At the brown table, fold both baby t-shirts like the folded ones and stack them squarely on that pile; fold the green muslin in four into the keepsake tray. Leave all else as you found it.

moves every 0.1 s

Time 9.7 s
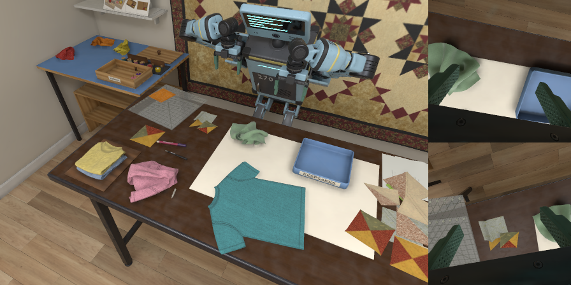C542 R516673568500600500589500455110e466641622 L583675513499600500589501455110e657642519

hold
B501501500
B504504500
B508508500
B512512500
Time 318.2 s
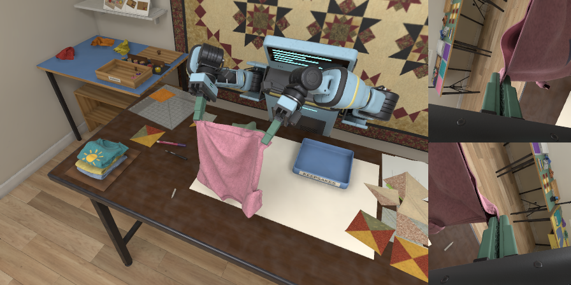C542 R488633417482556419464420453003e484650520 L537634392446558439519579559003e635634440

hold
hold
R499500499 L499500498
R494502493 L495501492499500500500
R489504486499500501500 L489503486499500501500
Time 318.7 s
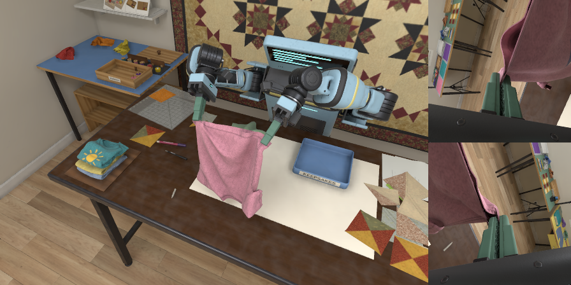C542 R487633416482556419464420453003e484650519 L536634391446558439519579558003e633635440

R487505482498500501500 L486506482499500501500
R486506482 L486507482499500501500
R486508484 L487508483499500501500
R488510485498500501500 L488509485499500501500
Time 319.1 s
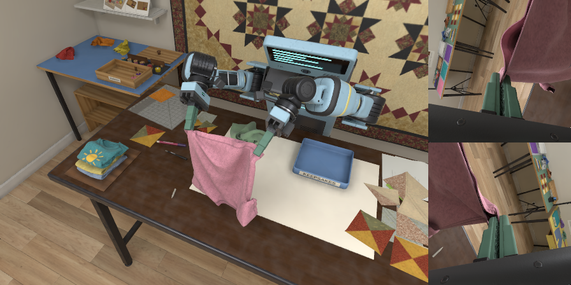C542 R481636408482554418465419454003e487652515 L531637383445557438518580557003e625639442

R490512488 L490512488499500501500
R493513492 L493514492
R497516497500500500500 L498515497
R500519502 L502518503
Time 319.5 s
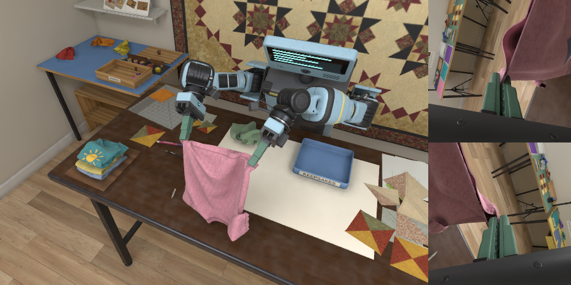C542 R478642404481553417465418455003e486655514 L528643379445556438517581557003e623642441

R503522507501500499500 L505522508501500499500
R506526511503500499500 L507524512502500498500
R508526513503500499500 L509525513502500498500
R510525512503500499500 L511524513502500498500
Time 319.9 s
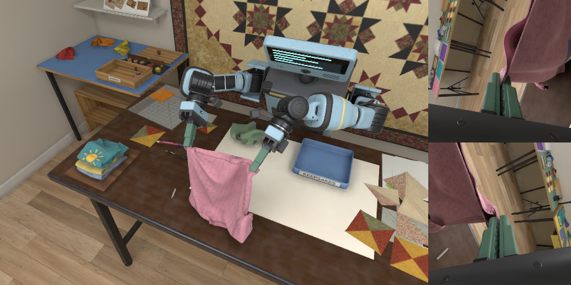C542 R480653408482556419464419453003e481661518 L530653383446558439518579558003e631644435

R514524511504500499500 L515523512503500497500
R517522510504500500500 L518521510503500497500
R518519507503500500500 L520518507502500498500
R520517504502500499500 L521516505502500498500
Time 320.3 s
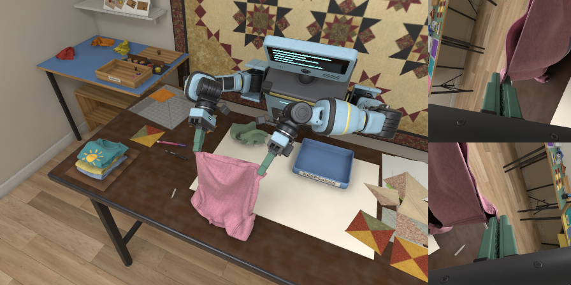C542 R488663413482560422464422449003e478665521 L537663388448561441521576561003e640646431

R522514501502500499500 L523514501e522500493
R524513499 L525513498501500499500
R526512497501500500500 L526511497
R526512497502500500500 L526511497501500499500
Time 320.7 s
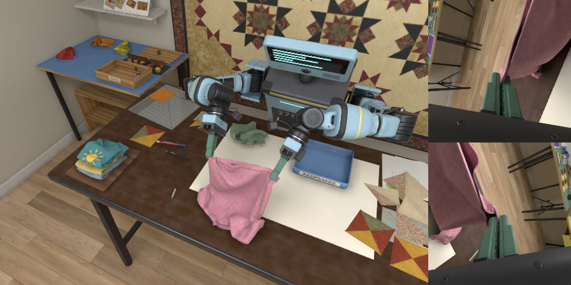C542 R498669413483561423463423447003e479667519 L548669388449563442522575562003e651647428

R524511498 L524510498
R522511500501500500500 L521510500501501499500
R518511503502500500500 L518511502502501498500
R516512505502500499500 L516511504
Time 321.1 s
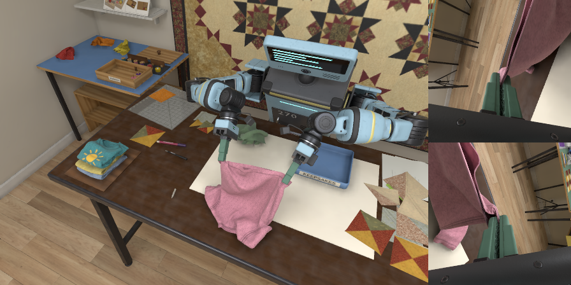C542 R508674413483563424463425445003e481667516 L558674388449565443523574563003e661649426

R514512506 L515511506501500499500
R512511507502500500500 L513511507501499499500
R511510507502500500500 L511510507501500498500
R509509506e499499502 L509509507501500498500
